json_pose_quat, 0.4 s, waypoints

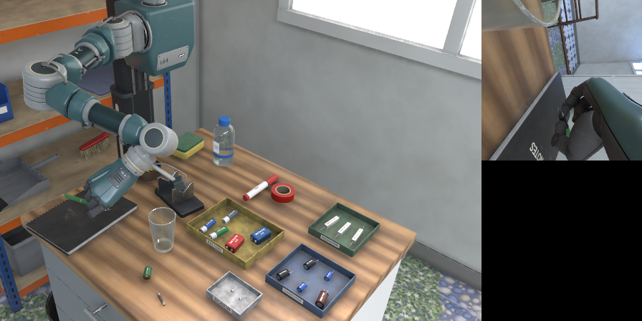R 434 -524 48, -60 -16 -78, 26 -97 0, 0, tips 18 35 106, 19 54 108, 6 44 65, -10 42 58, -22 41 52. Camera 1217 -978 753, -53 65 -55, 76 65 5
{"arm": {"position": [0.434, -0.524, 0.048], "rotation": [0.042, 0.936, 0.124, -0.328], "gripper": 0.000, "thumb": [0.018, 0.035, 0.106], "index": [0.019, 0.054, 0.108], "middle": [0.006, 0.044, 0.065], "ring": [-0.010, 0.042, 0.058], "little": [-0.022, 0.041, 0.052]}}

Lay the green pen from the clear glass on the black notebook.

{"arm": {"position": [0.421, -0.528, 0.024], "rotation": [0.043, 0.933, 0.123, -0.337], "thumb": [0.018, 0.038, 0.104], "index": [0.020, 0.050, 0.106], "middle": [0.006, 0.044, 0.066], "ring": [-0.010, 0.041, 0.058], "little": [-0.021, 0.041, 0.052]}}
